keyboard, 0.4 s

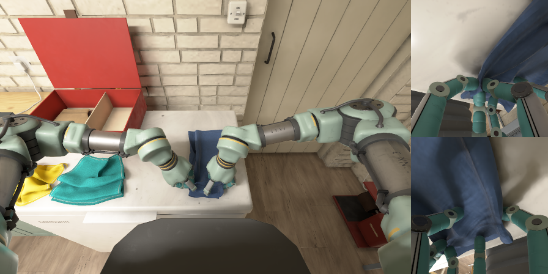R 31 581 293, -19 98 0, 37 7 -93, 51, tips 0 -33 147, 29 16 146, -29 17 147. L -52 573 287, 36 93 0, 32 -12 94, 3, tips 0 10 144, 9 -4 144, -7 -4 143. Base. Head 0 48. Camera 601, 0 75 67, 100 0 0

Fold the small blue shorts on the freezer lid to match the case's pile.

R> a1 f1 x13 thumb 0 7 -2 index -9 -4 -2 middle 8 -6 -3 L> a1 z13
